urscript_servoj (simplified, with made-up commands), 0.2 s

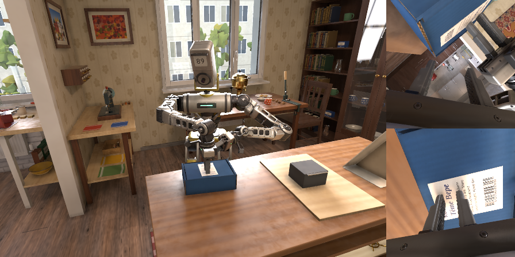R joints 94 1 -94 55 96 -89 -49, 531 16 95, 0 0 -100, -97 -24 0, 20. L joints 33 53 -51 135 36 -33 -32, 412 37 130, 57 -77 -29, 59 14 80, 50. Torso joints 335. Base. Camera 1409 61 636, -93 -11 -36, -10 99 -4
right: servoj([1.6398, 0.0130, -1.6443, 0.9667, 1.6682, -1.5502, -0.8615])
right: rq_move(209)
left: servoj([0.5753, 0.9216, -0.8932, 2.3478, 0.6258, -0.5689, -0.5546])
left: rq_move(138)
set_torso([0.335])
set_base([0.000, 0.000, 0.0000])

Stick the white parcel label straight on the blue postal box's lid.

right: servoj([1.6652, 0.0853, -1.6230, 1.1388, 1.6755, -1.5703, -0.7600])
left: servoj([0.6195, 1.1301, -0.8470, 2.4142, 0.8055, -0.5126, -0.5398])
set_base([0.000, 0.000, 0.0003])
